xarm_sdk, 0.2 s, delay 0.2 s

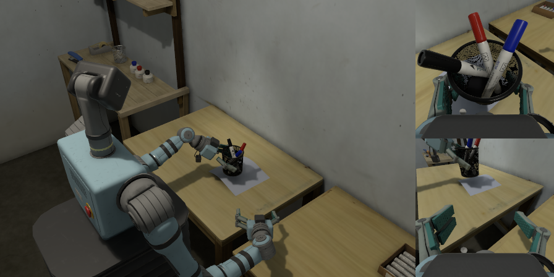R 479 -125 71, 55 76 -34, 81 -59 0, 114. L 581 129 105, 63 -52 -58, -63 -78 0, 87. Camera -245 -869 1139, 47 67 -58, 80 -59 -3
right.set_servo_cartesian([478.7, -124.7, 70.6, -179.7, -70.1, 53.7])
right.set_gripper_position(810)
left.set_servo_cartesian([580.8, 129.1, 104.7, 179.6, -54.9, -38.7])
left.set_gripper_position(614)

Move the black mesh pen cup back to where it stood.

right.set_servo_cartesian([478.6, -124.5, 70.5, -179.8, -70.1, 53.7])
left.set_servo_cartesian([600.7, 227.4, 96.7, 180.7, -54.9, -21.3])
left.set_gripper_position(556)
